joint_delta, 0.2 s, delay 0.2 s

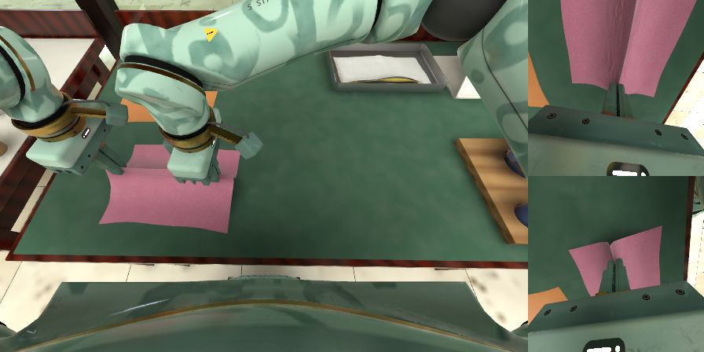R joints 118 -6 -101 101 -106 91 -6, 366 97 879, 0 0 -100, -99 11 0, 2. L joints 86 72 -69 136 129 -119 7, 384 291 877, -1 1 -100, -99 11 1, 2. Torso joints 208. Base. Head 0 63. Camera 189 0 1220, 45 0 -89, 0 -100 0

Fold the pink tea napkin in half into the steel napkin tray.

R561510550486551552454501 L613488502484656409565501 B500500500
